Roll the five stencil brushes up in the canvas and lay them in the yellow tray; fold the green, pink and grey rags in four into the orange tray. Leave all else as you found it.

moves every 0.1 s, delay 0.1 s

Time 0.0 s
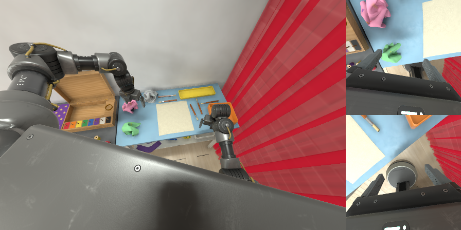C559 R563683326500600500597500475110e566644250 L441661359500600500597500475110e394565333 E514560

hold
B503500505
B510500516
B519501532
R499501503 L499502502 B528501547
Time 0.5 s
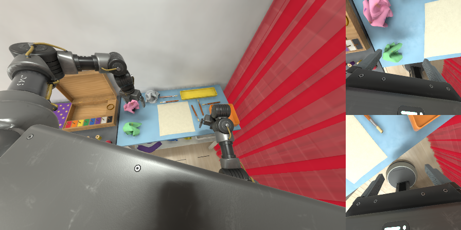C559 R563682327500600501597500475110e566644249 L441660360500600500597500475110e394565335 E514560

L498502503 B536502557
R498501503 L498502502 B541502565
B542503569
B542503569
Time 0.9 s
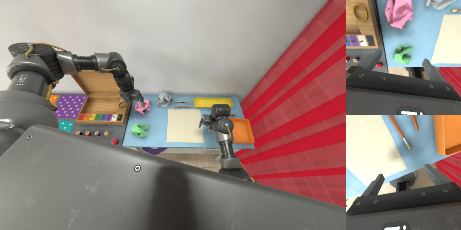C560 R562683326500600500597500475110e566644245 L441661359500600500597500475110e395565333 E514560

B539502564
B534502555
B527501545
B519501530
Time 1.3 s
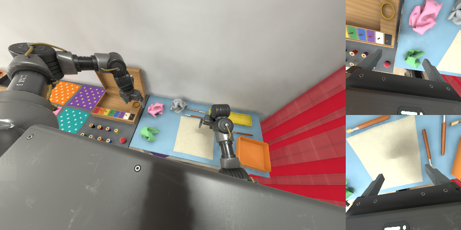C560 R562683326500600500597500475110e567644247 L441661359500600500597500475110e395565333 E514560

R501499497 L501498498 B509500514
R502499497 L502498498
hold
R501499498
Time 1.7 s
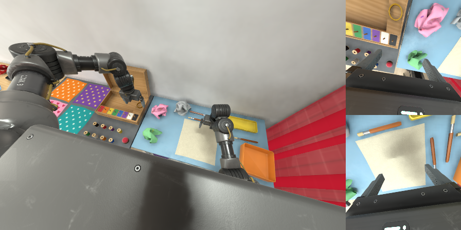C560 R563683326500600500597500475110e567644250 L441661359500600500597500475110e393565333 E514560

hold
hold
hold
hold
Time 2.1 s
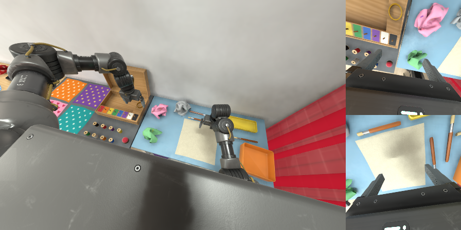C560 R563683326500600500597500475110e567644249 L441661359500600500597500475110e394565333 E514560

hold
E495499
E475497
E448493
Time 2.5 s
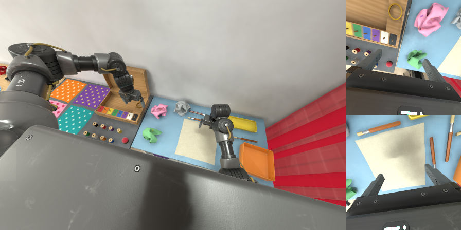C559 R562683327500600500597500476110e566644251 L440661359500600500597500476110e392565332 E514559

E429491
E430491
E452494
hold
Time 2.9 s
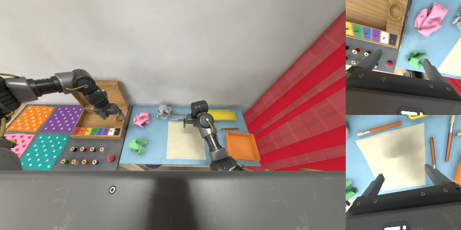C557 R534683339500600500600500503110e559645266 L408662337500600500600500503110e369566298 E498557

hold
hold
hold
hold
hold
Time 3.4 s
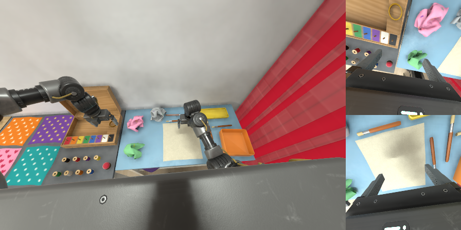C557 R528683340500600500600500509110e557645269 L402662331500600500600500509110e366566291 E495557

hold
R500498503501500500500
R499494511505500499500
R498488522510499498500
R495481532515499497500
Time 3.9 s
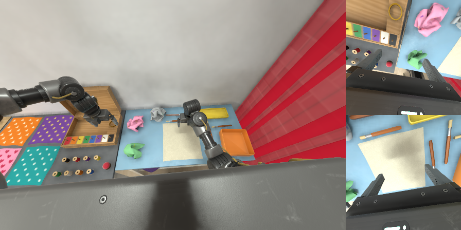C557 R528682343501600505600499509110e557644270 L402662331500600500600500509110e366566291 E495557

R492474540520499497500e514493522
R487466547524497498500e517490526
R481460548527495500500e521487531
R475456546528493502500
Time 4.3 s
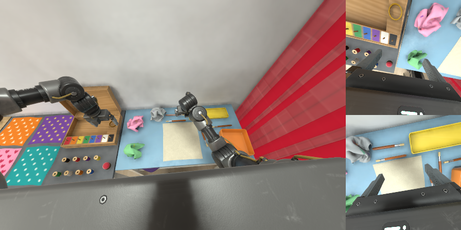C557 R523670361504594535599492511110e563641279 L402662331500600500600500509110e366566291 E495557

R470455539527491505500
R467457529525488508500e531475537
R466465517520485509500e534470537
R471477503513482509500e535466535
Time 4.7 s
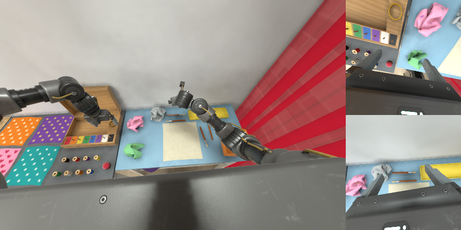C557 R510651375491574567597493521110e575632295 L402662331500600500600500509110e366566291 E495557

R475488491506480509500e535462533
R484499481499480508500e535457533
R499510473491482504500e534452531
R521522468483487500500e534449527
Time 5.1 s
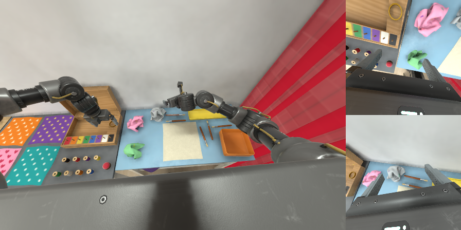C557 R502648371465567565589501546110e590616310 L402662331500600500600500509110e366566291 E495557

R542528466478493495500e533448522
R562530465474499491500e532449516
R574526466473505488500e529452511
R578520466474510486500e525455508
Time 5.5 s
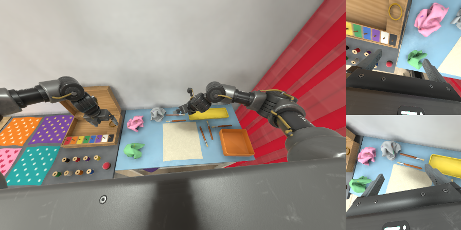C557 R521659357467586539586510550110e604596319 L402662331500600500600500509110e366566291 E495557

R570513467477511487500e519460506
R561507469480511488500e514465504
R554502472482512488500e510471503
R545499476485511489500e507478502
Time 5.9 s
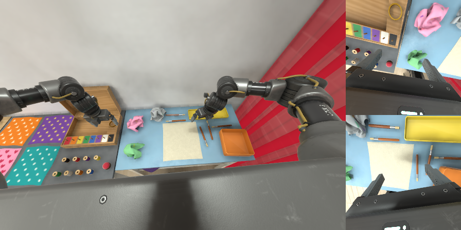C557 R549664344488598514594507533110e613579321 L402662331500600500600500509110e366566291 E495557

R535498481489509491500e504483502
R524498487493506494500e503488501
R513499494496503497500
R505500498
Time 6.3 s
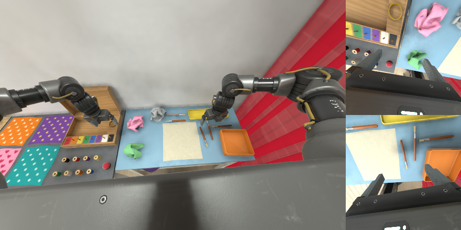C557 R562663337499600501598500521110e616572321 L402662331500600500600500509110e366566291 E495557

hold
hold
L502500501500501500500
L505500502500502500496
L513500504501505499500
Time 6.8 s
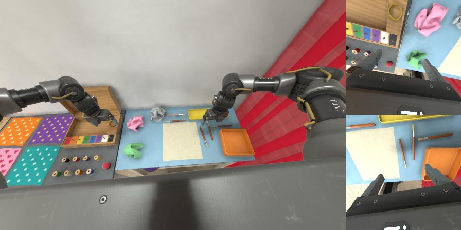C557 R563663337500600500598500521110e617571321 L403662331500600500600500508110e366566291 E495557

L521500507502509499490
L528500511502512499500
L534500513502514498495
R500500500 L536500513502516498500
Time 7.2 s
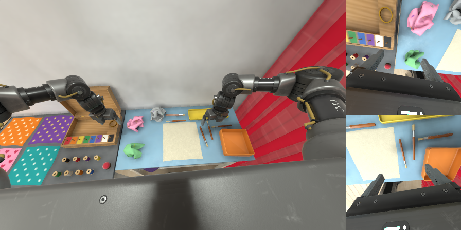C557 R563663337500600500598500521110e617571321 L411662334502600502600498496100e370567295 E495557

L537500513502516498494
L537500514502516498500e524500520
L538500514502516498495e525499520
L537500514502516498500e525501518
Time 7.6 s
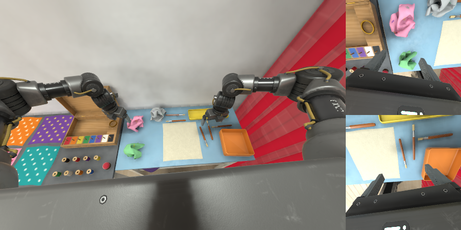C557 R563664337500600500598500521110e616571321 L426662340505600504596496473089e379568303 E495557

L536500513502516498495e524501516
L536499513503515498500
R500500499500500500463 L536500512503515498494
L537500513503516498500
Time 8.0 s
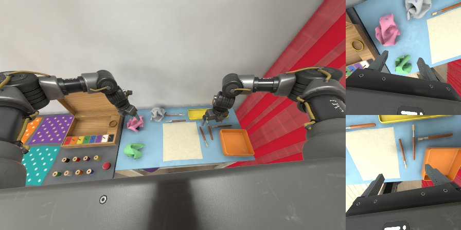C557 R563664337500600500598500521110e616572321 L441662346509599505587495452079e390569310 E495557

R500500500500500500460 L537500514502516498494
R500500500500500500460 L538500514502516498500
R500500500500500500460 L538500514502516498495
R500500500500500500473 L537500513503516498500e531497512
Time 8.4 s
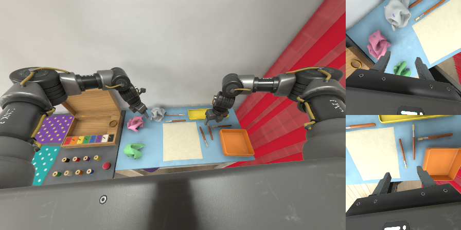C557 R563664337500600500598500521063e616572321 L457662352513599506573494432067e402570317 E495557

L537499512503516498495
L536499512503515498500
L535499513502515498494
L536500513502516498500
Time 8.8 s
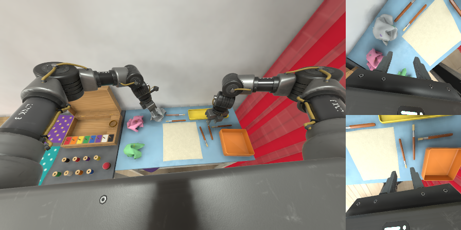C557 R563663337500600500598500521036e616571321 L473662357517598506556495417057e415569321 E495557

L537500513503516498495
L538500513503516498500
L537500513502516498494
L537499513502515498500
